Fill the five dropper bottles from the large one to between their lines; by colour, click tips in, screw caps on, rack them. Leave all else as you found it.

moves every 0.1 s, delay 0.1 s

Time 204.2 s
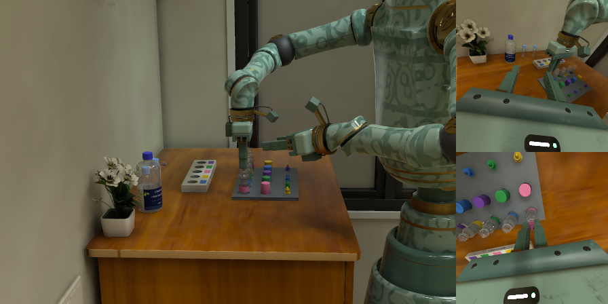C514 R508607631500600500490500401011e540535693 L525581584424521562563500577052e601558487

hold
hold
hold
hold
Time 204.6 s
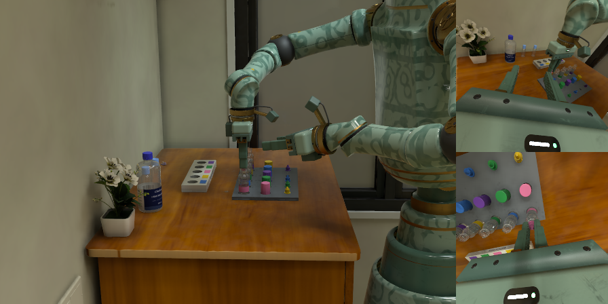C514 R508607631500600500490500401011e540535693 L525581584424521562564500577052e601558487

R500501500
hold
hold
hold
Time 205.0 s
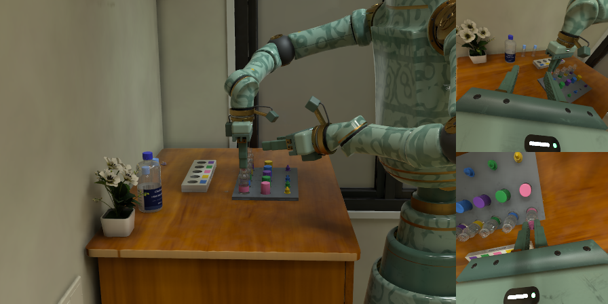C514 R508607631500600500490500401011e540535693 L525581584424521562564500577052e601558487

hold
hold
R501501501500500500513
hold
